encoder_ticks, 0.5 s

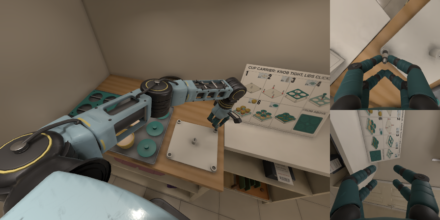R joints -34 29 32 136 49 -31 -7, 471 -376 629, 98 8 -20, 20 2 98, 36, tips 19 -26 131, 19 26 131, -19 26 131, -19 -26 131. L joints 79 0 -90 44 83 -82 14, 573 17 480, 0 0 -100, -86 50 0, 8, tips 19 12 130, 19 -13 130, -19 -5 130, -19 5 130. Torso joints 713. Base. Head 32 49. Camera 120 39 1010, 56 35 -75, 52 -85 0
1662,2374,2407,3590,2603,1691,1973,36,19,-26,131,19,26,131,-19,26,131,-19,-26,131,2947,2051,1019,2553,2988,1117,2212,8,19,12,130,19,-13,130,-19,-5,130,-19,5,130,713,0,0,2048,2407,2603

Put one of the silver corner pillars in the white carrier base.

1662,2374,2407,3591,2603,1691,1973,36,19,-26,131,19,26,131,-19,26,131,-19,-26,131,2924,2039,1014,2529,2976,1138,2203,0,19,-7,121,19,18,112,-19,21,111,-19,-21,111,713,0,0,2048,2406,2603
